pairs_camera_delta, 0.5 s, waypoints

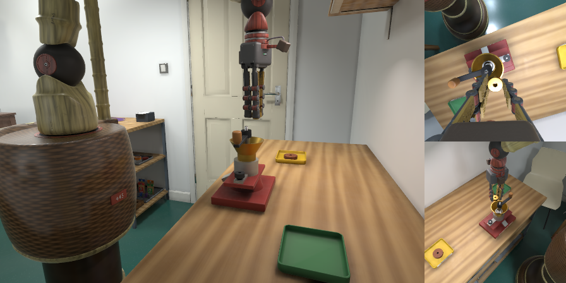R 125 -90 751, 3 97 24, 62 -20 76, 30. Base. Camera 346, -3 -97 -23

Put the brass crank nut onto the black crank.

position x=-26 y=+15 z=-3 rotation rx=-0.6 ry=-21.1 rz=-4.6 grip=-10 | base forward=+0 left=+0 turn_left=+0.0
